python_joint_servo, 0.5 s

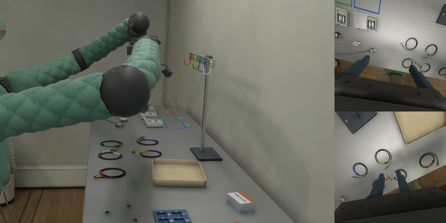R joints 108 32 -85 113 110 -97 101, 631 -14 176, 0 -1 -100, -32 -95 1, 32. L joints 110 58 -78 113 112 -111 61, 632 298 262, 0 0 -100, 0 -100 0, 110. Torso joints 465. Camera 474 -1414 458, 17 97 -20, 99 -16 5
right.servo_j([1.890, 0.563, -1.489, 1.972, 1.913, -1.698, 1.767])
right.gripper.move(0.032)
left.servo_j([1.924, 1.008, -1.368, 1.976, 1.958, -1.942, 1.061])
left.gripper.move(0.110)
torso.move(0.465)

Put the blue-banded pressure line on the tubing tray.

right.servo_j([1.843, 0.349, -1.562, 1.857, 1.834, -1.591, 2.041])
left.servo_j([1.999, 1.060, -1.461, 1.968, 1.962, -1.921, 0.991])
